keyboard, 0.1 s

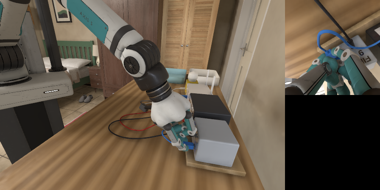R 123 267 301, 50 86 -8, 85 -51 -12, 25, tips 0 32 89, 11 -7 149, -3 -12 124, 9 -13 106, -15 -9 150. Base. Camera 1162, 0 40 92, 100 -1 0

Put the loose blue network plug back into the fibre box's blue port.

> f2 w3 z7
